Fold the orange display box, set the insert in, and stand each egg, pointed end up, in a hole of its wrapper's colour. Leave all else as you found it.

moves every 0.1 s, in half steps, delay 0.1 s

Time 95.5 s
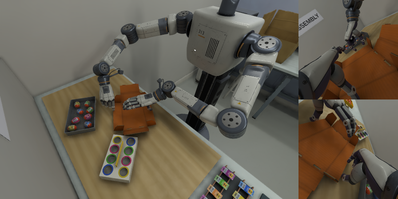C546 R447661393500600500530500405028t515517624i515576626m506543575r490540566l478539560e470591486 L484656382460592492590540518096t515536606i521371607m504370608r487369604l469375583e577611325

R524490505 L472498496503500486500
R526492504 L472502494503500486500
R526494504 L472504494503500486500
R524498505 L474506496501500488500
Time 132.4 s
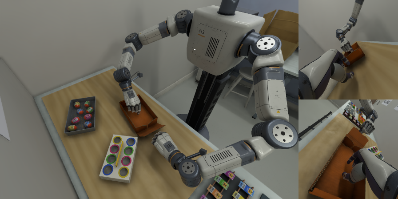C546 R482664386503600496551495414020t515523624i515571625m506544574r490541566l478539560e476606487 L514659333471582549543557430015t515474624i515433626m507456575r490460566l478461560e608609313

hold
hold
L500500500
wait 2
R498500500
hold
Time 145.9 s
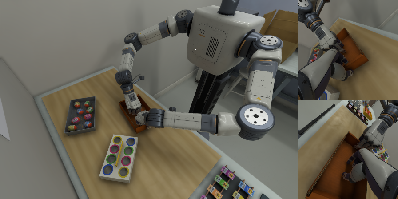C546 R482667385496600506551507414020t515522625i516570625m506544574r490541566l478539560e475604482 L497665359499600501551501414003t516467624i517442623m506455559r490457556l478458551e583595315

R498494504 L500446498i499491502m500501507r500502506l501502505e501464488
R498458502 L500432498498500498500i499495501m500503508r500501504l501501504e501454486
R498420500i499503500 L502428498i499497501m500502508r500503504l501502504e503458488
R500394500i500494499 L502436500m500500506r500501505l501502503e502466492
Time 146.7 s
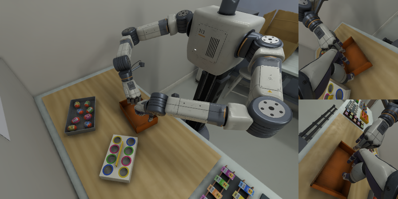C546 R482645386495600508551509414021t515522625i515573625m506544574r490541566l478539560e471595483 L498644359500600499551500414020t515478624i515429625m506457573r490460565l479462558e584583312

Ri500499500 Lm500499501
hold
hold
hold
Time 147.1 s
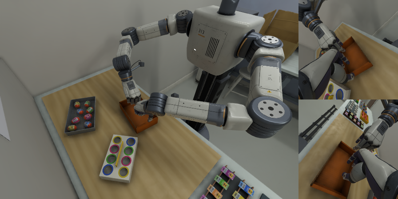C546 R482645386496600508551509414021t515522625i515572625m506544574r490541566l478539560e471595483 L498644359500600500551500414020t515478624i515429626m506457574r490460566l479461559e583583312

L500502500
R502502500
R502502500
hold
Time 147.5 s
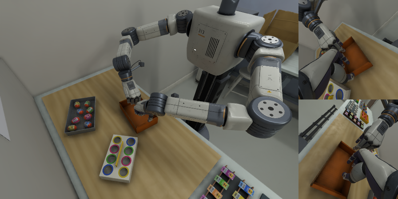C546 R482646386496600508551509414021t515522625i515572625m506544574r490541566l478539560e471595483 L498644359500600500551500414020t515478624i515429626m506456574r490460566l479461559e584583312

hold
Lt500502501i500496501m500500503
Lt499511502i501486502m499497518r500501509l500500502
Lt499523501i501475500m498478540r499493535l501502520
Lt500529498i505473498m497456544r497462553l498483544
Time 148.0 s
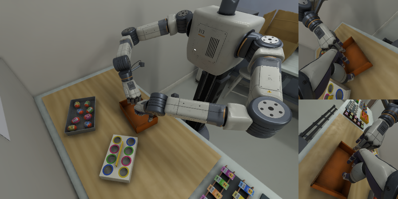C546 R482646386496600508551509414021t515522625i515572625m506544574r490541566l478539560e471595483 L498645359500600500551500414026t515481625i515423627m506457579r490461568l479461560e584583312

Lt501524497m499447532r498437544l493449544
Li504489498m500457512r499448522l490438524
Lr499467502l495452500
Lm500490499r500486498l500481494
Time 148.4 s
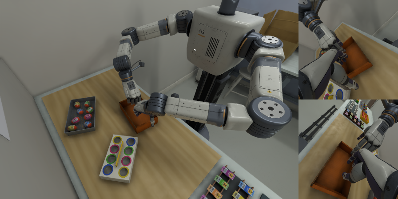C546 R482646386496600508551509414021t515522625i515572625m506544574r490541566l478539560e471595483 L498645359500600500551500414096t515511623i520396625m504404626r488407623l473418610e584584312

R496500500 L498500498500498500500t500497501i500503501m500503500r500499498l502504501
R465492512496516498500 L476502467500480500500t500488501i500512501m500512500r500510499l501508504
R421480527492538498500 L450502427502456502500i500512501l500505502
R394474536490552497500 L432502404502442502500t499487501i500510500m500511500r500512500l500511502e498492500
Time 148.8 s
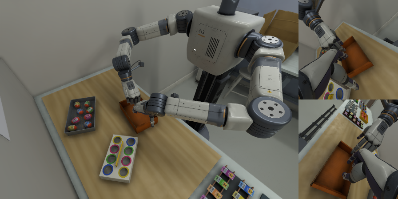C546 R480645387496600507548508412021t515522625i515572625m506544574r490541566l478539560e471595484 L496645357500600500556500417094t516508624i521400626m504400626r488400622l473405607e583584312

R390476538490554497500t500496500i500503500 L428504400500440502500t499489500i500509499m500512500r500513500l500517502e488488505
R388480539492552498500 L428502398500438502500t500488500i500509500m500512500r500512500l500516501e478490509
R390486538496546500500 L428502396500438504500t500490500i500510500m500512500r500512500l500513500e471494514
R390490538498542500500 L428502396500438504500t500490500i500511500m500512500r500512500l500511500e465490518
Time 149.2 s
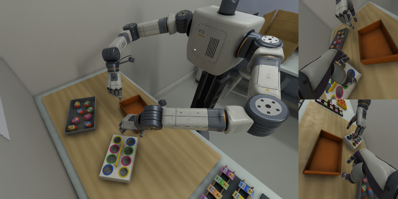C546 R457640394500600501512501401024t515520625i515574626m506544574r490541566l478539560e472592496 L482645337499600501585501448063t515493625i521414625m504416626r488416621l472422609e581582313

R390494538500542500500 L430504400500440504500t500490500i500511500m500512500r500512500l500505500
R390496538500540500500e498488506 L452502433498458502500t500490500i500512500m500512500r500512500l500505500
R390494538500540502500e498486502 L478500471t500490500i501512500m500506500r500505500
R390494540500540502500e496488494 L496498494t500490500i501506500m500505500r500504500l500502500
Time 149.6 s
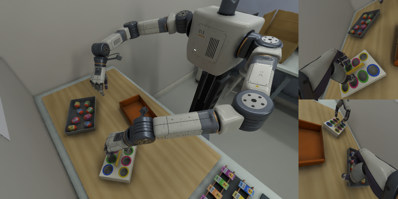C546 R434639402501600500482500402026t515519625i515575626m506544574r490541566l478539560e473589499 L469646318497600501599503484037t515481625i520427626m504430626r488431622l472431609e573581317

R394494538500540502500 Lt500495500i500504500r500502500
R400496536500536500500 L500500500500500500500t500498499i500503499
R408496531500534502500 Lt500498500i500502500
R433498522500524502500
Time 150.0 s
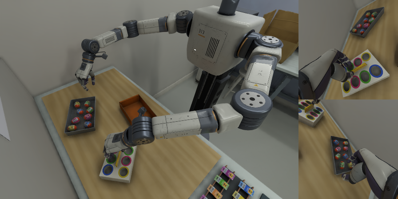C546 R412637411501600500455500411026t515519625i515575626m506544574r490541566l478539560e471588497 L468646317497600500599503486022t515472625i521435626m504435626r488435622l472433609e573581317

R461498512500514502500
R482498507
R494498502500502500500
R500500500500502500500
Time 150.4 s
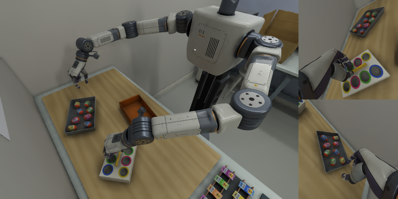C546 R402637414500600500445500417026t515519625i515575626m506544574r490541566l478539560e471587494 L468646317497600500599503486020t515471625i521436626m504435626r488435622l472433609e573581317

hold
hold
R500500500 L500522500
L500544500
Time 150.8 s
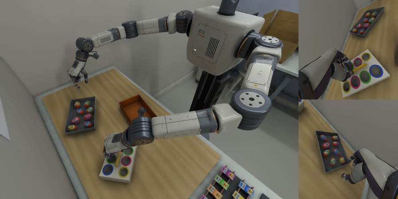C546 R402637414500600500444500417026t515519625i515575626m506544574r490541566l478539560e471587494 L468646317497600500599503486020t515471625i521436626m504435626r488435622l472433609e573581317

L500554500
L498544500t500494500i500506500m500506500r500505500l500505500
L500526500
Lt500494500i500507500m500506500r500505500l500505500
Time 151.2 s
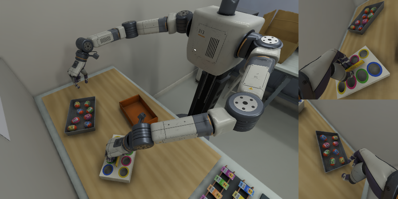C546 R402637414500600500444500417026t515519625i515575626m506544574r490541566l478539560e471587494 L468655317497600500599503486018t515470625i521437626m504436626r488436622l472434609e572587319

L500500500t500494499i500507499m500506499r500505500l500505500
Lt500494500i500507500m500506500r500505500l500505500
Li500506500m500505500r500505500l500505500
Lt500501500i500501500m500505500r500505500l501505500
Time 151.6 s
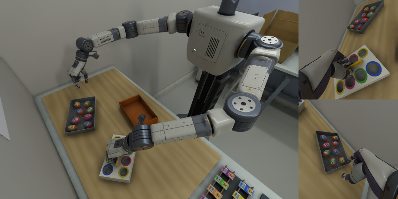C546 R402637414500600500444500417026t515519625i515575626m506544574r490541566l478539560e471587494 L468656317497600500599503486002t515462625i521445626m504445625r488443622l472441609e571587319

Lt500494498i499504498m500501499r500507500l501507500
L502496500t501488495i499506497m500501498
L502466500t502482493i499506497l500504500
L500432502i500505497m500502498e509456485
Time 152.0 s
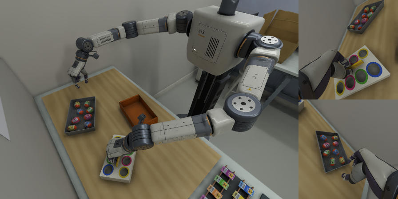C546 R402637414500600500444500417026t515519625i515575626m506544574r490541566l478539560e471587494 L468656317497600500599503486001t515464625i521449626m504447625r487449622l473448609e572587319

L501418512500496502500i500505497m500502499r501503498e511444481
L508430530500492500500t501484494i500505497
L516456561500486500500i499505497m500501500
L523478589500478500500i499505497r500501499
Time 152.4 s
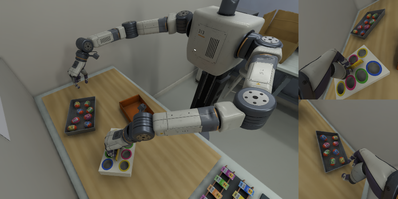C546 R402637414500600500444500417026t515519625i515575626m506544574r490541566l478539560e471588494 L469642320496600500599504489000t515463625i521449626m504448624r488450622l472450609e574578316

L528496611500472498500
L531500620502470498500
L529502625502470500500
L529502623500468500500
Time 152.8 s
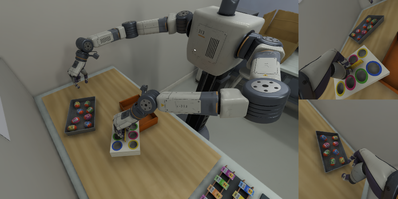C546 R402637414500600500444500417026t515519625i515575626m506544574r490541566l478539560e471587494 L474639341497600499600503506000t515463624i521449626m504448624r487449622l472450609e575568315

L529502621500468500500
L529502621502468500500
L526502611502472500500e444510543
L524502597500476500500e447502545
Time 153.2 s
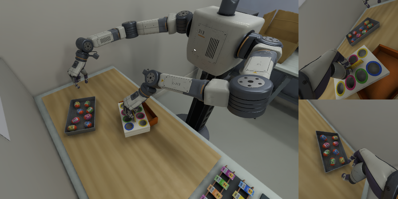C546 R402637414500600500444500417026t515519625i515575626m506544574r490541566l478539560e471587494 L480640366497600499596503528000t515463624i521449626m504448624r487449622l472450609e567570321

L518502567500482500500
L510502539500490500500
L503500516
hold
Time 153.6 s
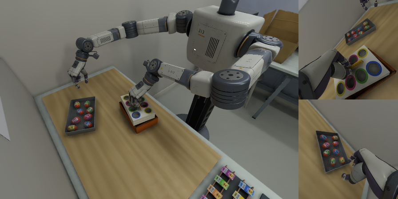C546 R402637414500600500444500417026t515519625i515575626m506544574r490541566l478539560e471587494 L484640381496600498591504541000t515463624i521449626m504448624r487449622l472450609e559570328

hold
hold
L500500500500496500500
L500502500500492500500
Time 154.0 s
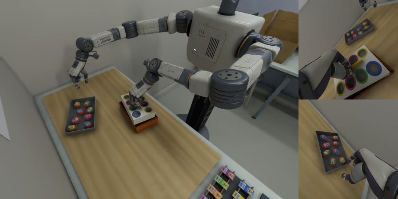C546 R402637414500600500444500417026t515519625i515575626m506544574r490541566l478539560e471587494 L484640382497600498591504541000t515463624i521449626m504448624r487449622l472450609e558571328

L500502500500490500500
L500502500500490500500
L498506500500492500500
L498512500500494500500
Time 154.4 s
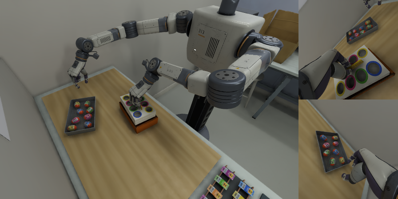C546 R402637414500600500444500417026t515519625i515575626m506544574r490541566l478539560e471587494 L484640382497600498588504547000t515463624i521449626m504448624r487449622l472450609e557571330

L500518500
L500518500
L500514500
hold
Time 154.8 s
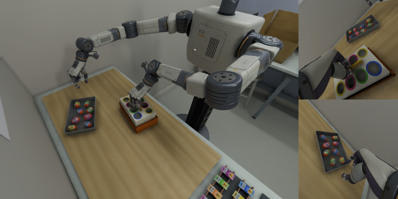C546 R402637414500600500444500417026t515519625i515575626m506544574r490541566l478539560e471587494 L484644382497600498587504549000t515463624i521449626m504448624r487449622l472450609e556574330

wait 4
L500498500
hold
L500498500i500504498r500501500
hold
hold
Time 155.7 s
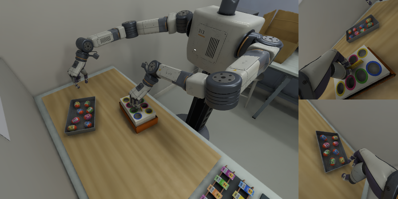C546 R402637414500600500444500417026t515519625i515575626m506544574r490541566l478539560e471587494 L484644382497600498587504549000t515463624i521449626m504448624r487449622l472450609e556574330

L500522500
L500544500e496522506
L500554500e495528510
L500550500t501488496i500503498e496526508
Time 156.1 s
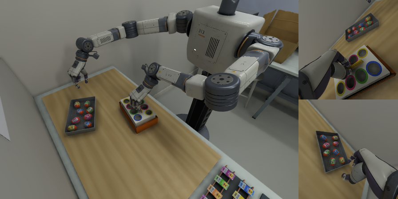C546 R402637414500600500444500417026t515519625i515575626m506544574r490541566l478539560e471587494 L484648382497600498587504549000t515463624i521449626m504448624r487449622l472450609e556576331

L502532500t500496499i500501500r500501500
Lt500501500i500499501m500499500r500499500l500499500
L500500500t500503500i500496501m500496500r500496500l500497500
Lt500505499i500495500m500494500r500495500l500495500
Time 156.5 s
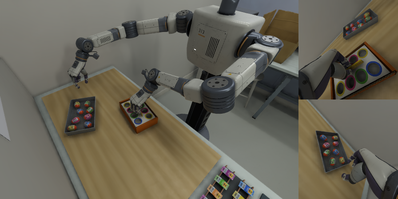C546 R402637414500600500444500417026t515519625i515575626m506544574r490541566l478539560e471587494 L484655382497600498587504549001t515464625i521448626m504448624r487449622l472450609e556580332

Lt500509499i500484500m500491500r501492499l500488500
Lt500506500i500486499m500493501r500491499
L500500500t500501500i500489499m500495501r500492500l500493500
Li500499499l500495500
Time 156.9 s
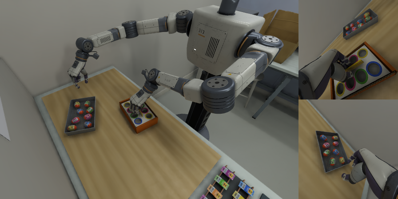C546 R402637414500600500444500417026t515519625i515575626m506544574r490541566l478539560e471587494 L484655382497600498587504549018t515472624i521438627m504439624r488441621l472439609e556580332

hold
L500494500
L500462500
L500434500
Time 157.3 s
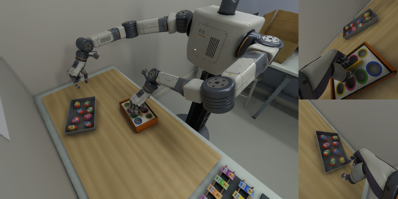C546 R402637414500600500444500417026t515519625i515575626m506544574r490541566l478539560e471587494 L484655382497600498587504549018t515470624i521436626m504437625r487436622l472435609e556580332

L500446500
L500478500
hold
hold
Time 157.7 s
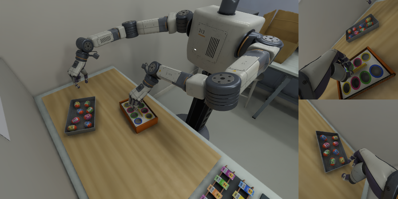C546 R402637414500600500444500417026t515519625i515575626m506544574r490541566l478539560e471587494 L484645382497600498587504549018t515470624i521436626m504437625r487436622l472434609e556575331

hold
hold
L542498468502504496500e534484464
L582496433504508492500e574472428
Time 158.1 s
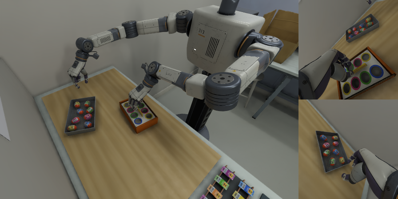C546 R402637414500600500444500417026t515519625i515575626m506544574r490541566l478539560e471587494 L484645382497600498587504549018t515470624i521436626m504437625r487436622l472434609e556575331

L603492412503512490500
L605492414503512488500
L603492416503512488500e622476427
L601494418503512488500e627474439
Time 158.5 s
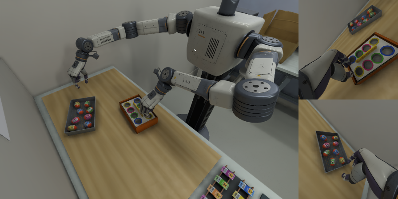C546 R402637414500600500444500417026t515519625i515575626m506544574r490541566l478539560e471587494 L503644366503600500591497542018t515470624i521436626m504437625r487436622l472434609e575570315

L601494418503512490500e633474450
L601492418503512490500
L603494418503512488500
L601494416503512488500
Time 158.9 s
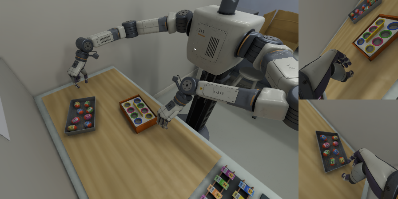C546 R402637414500600500444500417026t515519625i515575626m506544574r490541566l478539560e471587494 L524643349510599502593490534018t515470624i521437626m504437625r487436622l472434609e602565304

L599494418503512490500
L601494418503512490500
L603492418503512488500
L601494418503514488500
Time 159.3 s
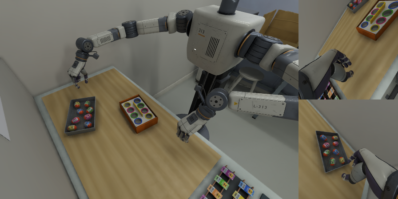C546 R402637414500600500444500417026t515519625i515575626m506544574r490541566l478539560e471587494 L546641332518598503595482526018t515470624i521437626m504437625r487436622l472434609e633565304

L601494416503514488500
L601494418503512488500
L599492418501512490500
L594494422501512490500
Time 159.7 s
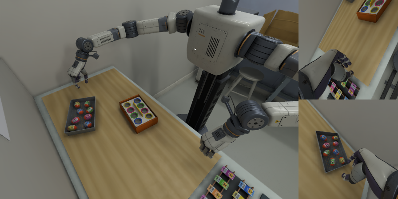C546 R402637414500600500444500417026t515519625i515575626m506544574r490541566l478539560e471587494 L567640315526596504595474517018t515470624i521437626m504437625r487436622l472434609e658568312

L561496450502510492500
L521500483
L500500498
hold
